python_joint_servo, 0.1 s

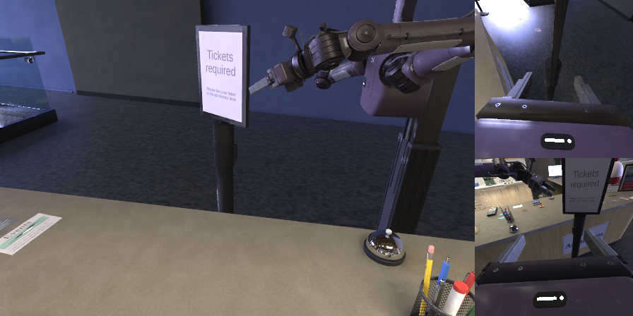R joints 52 40 -19 144 -65 -5 -75, 361 33 1236, 33 91 -24, 94 -34 1, 110. L joints 34 122 -38 106 -11 41 -81, 506 443 1201, 73 -47 -50, -54 -84 0, 77. Torso joints 716. Camera 418 1261 1363, 18 -89 -42, -98 -20 -1
right.servo_j([0.913, 0.703, -0.324, 2.510, -1.141, -0.095, -1.316])
right.gripper.move(0.110)
left.servo_j([0.590, 2.138, -0.656, 1.848, -0.197, 0.720, -1.409])
left.gripper.move(0.077)
torso.move(0.716)

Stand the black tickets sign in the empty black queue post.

right.servo_j([0.915, 0.702, -0.326, 2.509, -1.141, -0.096, -1.315])
left.servo_j([0.609, 2.150, -0.683, 1.848, -0.190, 0.737, -1.414])
